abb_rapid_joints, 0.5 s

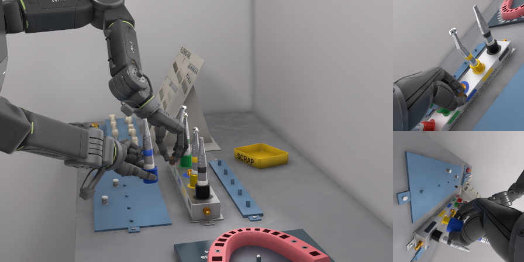R joints 41 79 -81 128 -40 -2 27, 422 -182 108, 84 18 -51, -21 98 0, 26, tips 12 20 104, 20 58 105, 5 58 105, -9 36 47, -18 35 42. L joints 97 19 -126 109 40 -56 102, 496 12 83, 0 0 -100, -97 22 0, 8, tips 12 -28 104, 18 -48 106, 3 -48 105, -11 -42 102, -23 -44 92. Torso joints 811. Base. Camera 329 -1433 514, 15 96 -25, 99 -16 -3
T_ROB_R: MoveAbsJ [40.6,79.0,-80.6,128.0,-40.2,-2.2,27.2], vmax, fine, tool0;
T_ROB_R: g_MoveTo 25.5;
T_ROB_R: Set_thumb [12.1,19.7,104.0];
T_ROB_R: Set_index [19.9,57.9,105.3];
T_ROB_R: Set_middle [5.3,57.9,105.5];
T_ROB_R: Set_ring [-8.8,36.1,46.7];
T_ROB_R: Set_little [-18.4,35.3,42.5];
T_ROB_L: MoveAbsJ [96.7,19.0,-125.5,108.6,39.8,-55.9,102.3], vmax, fine, tool0;
T_ROB_L: g_MoveTo 7.6;
T_ROB_L: Set_thumb [12.5,-27.7,104.1];
T_ROB_L: Set_index [18.1,-48.2,105.8];
T_ROB_L: Set_middle [3.1,-47.6,105.0];
T_ROB_L: Set_ring [-10.9,-42.2,102.4];
T_ROB_L: Set_little [-23.4,-43.5,91.6];
Set_torso [810.6];
Set_base [0.0,0.0,0.0];

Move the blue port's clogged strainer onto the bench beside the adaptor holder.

T_ROB_R: MoveAbsJ [41.3,79.1,-81.2,128.1,-40.0,-2.2,27.2], vmax, fine, tool0;
T_ROB_R: g_MoveTo 10.5;
T_ROB_R: Set_thumb [13.4,40.2,97.9];
T_ROB_R: Set_index [18.4,46.3,102.2];
T_ROB_R: Set_middle [5.1,47.0,101.3];
T_ROB_R: Set_ring [-8.6,35.9,46.6];
T_ROB_R: Set_little [-18.1,35.3,42.4];
T_ROB_L: MoveAbsJ [88.8,25.2,-128.2,119.4,25.6,-64.1,109.3], vmax, fine, tool0;
T_ROB_L: g_MoveTo 0.0;
T_ROB_L: Set_thumb [13.5,-35.7,102.1];
T_ROB_L: Set_index [17.1,-42.2,103.8];
T_ROB_L: Set_middle [3.3,-45.8,104.1];
T_ROB_L: Set_ring [-10.8,-42.7,102.3];
T_ROB_L: Set_little [-23.3,-43.5,91.6];
Set_torso [809.2];
Set_base [0.0,0.1,0.0];
